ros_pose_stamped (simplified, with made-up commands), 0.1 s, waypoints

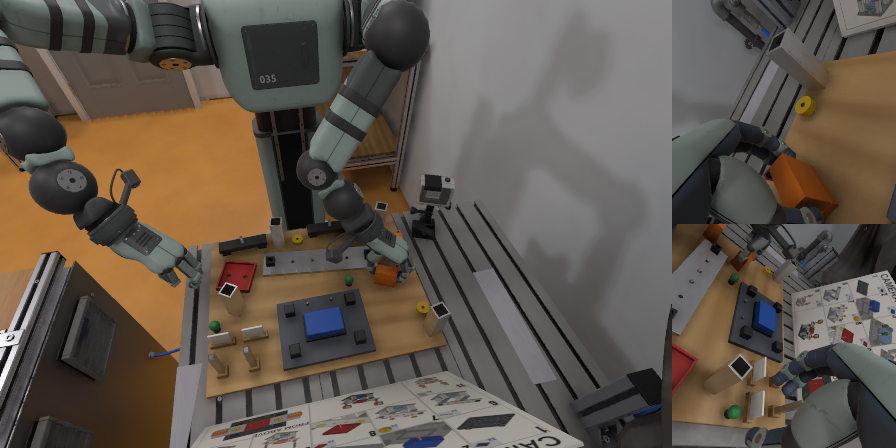R 491 -233 159, -1 -1 -100, 53 85 -1, 41, tips 13 13 105, 20 66 105, 5 67 105, -8 34 55. L 491 138 45, 1 0 -100, -42 -91 0, 43, tips 12 -11 104, 20 -66 105, 5 -66 105, -9 -36 46. Base. Camera 844 -40 635, -65 13 -75, 20 98 0
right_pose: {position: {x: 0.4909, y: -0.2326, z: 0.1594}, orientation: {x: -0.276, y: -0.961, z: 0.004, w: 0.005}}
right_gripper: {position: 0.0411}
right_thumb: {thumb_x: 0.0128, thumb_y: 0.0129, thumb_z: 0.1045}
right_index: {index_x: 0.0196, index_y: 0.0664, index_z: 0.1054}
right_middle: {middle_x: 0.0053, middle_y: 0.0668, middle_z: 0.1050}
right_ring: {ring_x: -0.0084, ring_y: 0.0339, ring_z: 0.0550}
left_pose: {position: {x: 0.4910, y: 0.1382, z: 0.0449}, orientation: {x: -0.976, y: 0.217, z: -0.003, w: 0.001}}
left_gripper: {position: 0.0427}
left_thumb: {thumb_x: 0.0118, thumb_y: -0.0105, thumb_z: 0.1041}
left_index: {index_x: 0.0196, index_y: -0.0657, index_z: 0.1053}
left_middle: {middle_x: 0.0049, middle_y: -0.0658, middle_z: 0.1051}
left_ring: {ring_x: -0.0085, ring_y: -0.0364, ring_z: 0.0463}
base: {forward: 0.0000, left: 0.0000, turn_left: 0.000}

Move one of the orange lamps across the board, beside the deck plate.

right_pose: {position: {x: 0.5244, y: -0.2192, z: 0.1094}, orientation: {x: -0.074, y: -0.997, z: 0.001, w: 0.005}}
right_gripper: {position: 0.0293}
right_thumb: {thumb_x: 0.0131, thumb_y: 0.0223, thumb_z: 0.1039}
right_index: {index_x: 0.0196, index_y: 0.0614, index_z: 0.1054}
right_middle: {middle_x: 0.0053, middle_y: 0.0618, middle_z: 0.1050}
right_ring: {ring_x: -0.0084, ring_y: 0.0339, ring_z: 0.0549}
left_pose: {position: {x: 0.4910, y: 0.1382, z: 0.0649}, orientation: {x: -0.975, y: 0.220, z: -0.006, w: 0.001}}
left_gripper: {position: 0.0548}
left_thumb: {thumb_x: 0.0128, thumb_y: -0.0032, thumb_z: 0.1038}
left_index: {index_x: 0.0197, index_y: -0.0730, index_z: 0.1053}
left_middle: {middle_x: 0.0049, middle_y: -0.0732, middle_z: 0.1051}
left_ring: {ring_x: -0.0085, ring_y: -0.0353, ring_z: 0.0503}
base: {forward: -0.0002, left: -0.0001, turn_left: 0.000}
